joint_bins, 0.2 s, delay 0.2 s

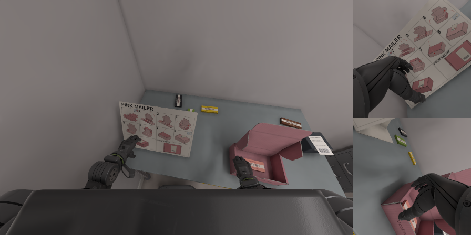R joints -57 12 7 135 -15 -36 10, 236 -303 109, 15 -33 -93, 99 8 13, 71, tips 12 -2 105, 18 81 106, 3 81 105, -11 81 102, -23 79 90. L joints -40 13 2 139 15 -45 -4, 324 200 163, 27 -6 -96, -94 20 -28, 70, tips 12 2 104, 17 -80 106, 3 -81 106, -11 -81 102, -23 -79 90. Torso joints 928. Base. Head 0 56. Camera 120 0 736, 56 0 -83, 0 -100 0

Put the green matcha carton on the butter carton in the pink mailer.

164 149 107 121 151 105 112 223 128 128 128 128 128 128 128 128 128 128 128 128 128 128 128 128 128 128 128 128 128 128 220 128 128 128 128 128 128 128 128 128 128 128 128 128 128 128 128 128 128 128 128 128
